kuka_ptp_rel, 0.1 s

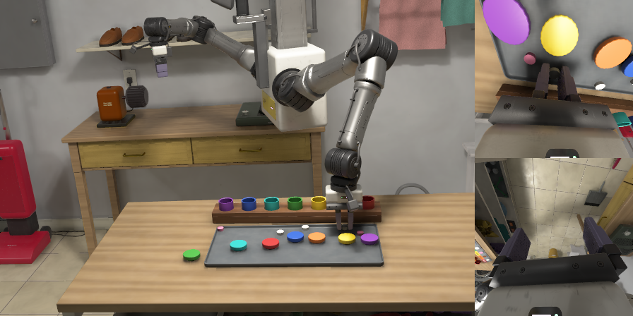R joints 125 51 -101 109 -64 98 -123, 453 -251 330, 0 0 -100, 0 -100 0, 94. L joints 38 129 -98 108 115 -35 37, 50 688 35, 0 1 -100, 96 -29 0, 18. Torso joints 341. Base. Camera 546 2113 763, -14 -93 -33, -98 18 -8

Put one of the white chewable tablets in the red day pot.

L: PTP_REL {A1 0.09, A2 2.45, A3 -0.25, A4 2.00, A5 0.08, A6 -0.15, A7 -0.65}
L: GRIP(13.8)
